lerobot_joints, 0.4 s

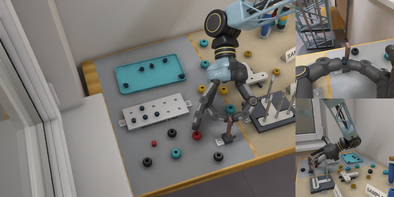R joints 20 64 45 96 -7 87 -48, 503 187 850, -87 17 -47, 20 98 0, 7, tips 0 -17 159, 30 95 176, 0 13 160, -30 94 177. Torso joints 447. Base. Camera -47 462 1715, 62 -6 -78, -19 -98 -8
{"j1.pos": 19.6, "j2.pos": 64.2, "j3.pos": 45.4, "j4.pos": 96.5, "j5.pos": -6.8, "j6.pos": 87.1, "j7.pos": -47.7, "grip.pos": 5, "thumb_x.pos": 0.0, "thumb_y.pos": -17.2, "thumb_z.pos": 158.6, "index_x.pos": 30.3, "index_y.pos": 94.9, "index_z.pos": 176.4, "middle_x.pos": 0.0, "middle_y.pos": 13.4, "middle_z.pos": 160.1, "ring_x.pos": -30.3, "ring_y.pos": 94.3, "ring_z.pos": 176.7, "t1.pos": 447.2, "forward.pos": 0.0, "left.pos": 0.0, "turn_left.pos": 0.0}

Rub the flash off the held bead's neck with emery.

{"j1.pos": 20.7, "j2.pos": 62.6, "j3.pos": 47.1, "j4.pos": 97.0, "j5.pos": -6.3, "j6.pos": 88.4, "j7.pos": -46.6, "grip.pos": 0, "thumb_x.pos": 0.0, "thumb_y.pos": -6.5, "thumb_z.pos": 151.8, "index_x.pos": 30.3, "index_y.pos": 95.3, "index_z.pos": 176.2, "middle_x.pos": 0.0, "middle_y.pos": -2.6, "middle_z.pos": 151.0, "ring_x.pos": -30.3, "ring_y.pos": 94.3, "ring_z.pos": 176.8, "t1.pos": 448.4, "forward.pos": -0.1, "left.pos": 0.0, "turn_left.pos": 0.0}
